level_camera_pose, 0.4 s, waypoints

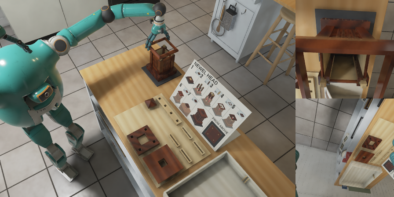R -517 628 649, 22 96 -15, 57 0 82, 126, tips 0 -75 146, 12 74 147, -12 74 147. L 60 976 1157, 0 100 2, 85 -1 53, 126, tips 0 78 144, 12 -77 145, -12 -77 145. Base. Camera 1194, 0 80 60, 100 0 0
R371657412522596485557500582126t500500500i500500500m500500500 L515744539500600502585499553126t500500500i500500500m500500500 B500500500

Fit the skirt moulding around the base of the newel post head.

L515747540500600502585499553123t500472508i500521507m500523507
